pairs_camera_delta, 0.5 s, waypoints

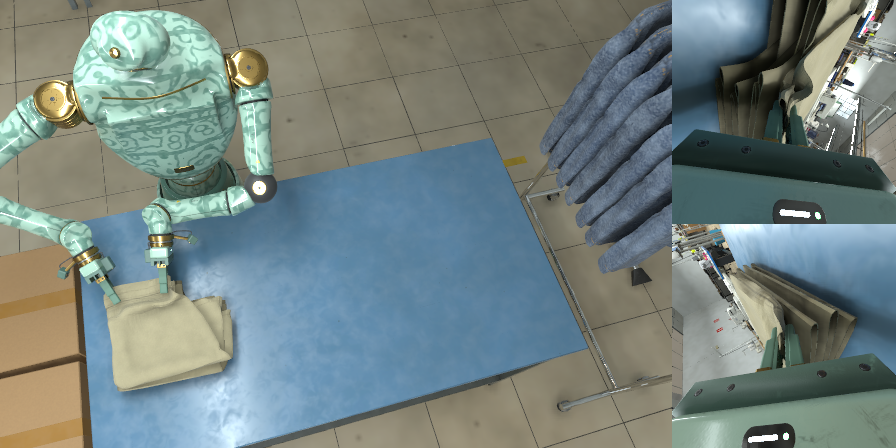R -610 208 1443, 49 86 16, -22 -6 97, 6. L -482 181 1461, 3 100 9, 18 8 -98, 6. Base. Camera 1497, 6 -42 -91

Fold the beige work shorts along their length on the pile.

R: position x=+1 y=+0 z=-5 grip=+20 | L: position x=+2 y=+1 z=-6 rotation rx=+0.0 ry=-0.1 rz=-0.3 grip=+17 | base forward=+0 left=+0 turn_left=+0.0
